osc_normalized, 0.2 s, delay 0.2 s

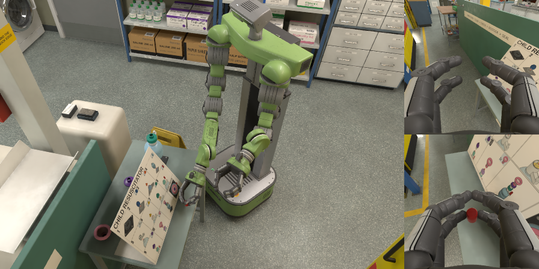R 633 260 73, 77 37 -52, 43 -90 0, 0, tips 18 -6 147, 18 7 147, -18 16 147, -18 -16 147. L 587 444 358, 93 24 -27, 25 -97 0, 29, tips 19 23 146, 18 -22 146, -18 -23 146, -18 23 147. Base. Camera 1048 919 1392, -41 -53 -74, -80 61 0

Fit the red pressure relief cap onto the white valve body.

[0.001, 0.002, 0.005, 0.000, 0.000, 0.000, 1.00, 0.000, 0.000, 0.000, 0.000, 0.000, 0.000, 0.000, 0.000, 0.000, 0.000, 0.000, 0.000, 0.000, 0.000, 0.000, 0.000, 0.000, 0.000, 0.53, 0.000, 0.000, 0.000, 0.000, 0.000, 0.000, 0.000, 0.000, 0.000, 0.000, 0.000, 0.000, 0.000, 0.000, 0.000]
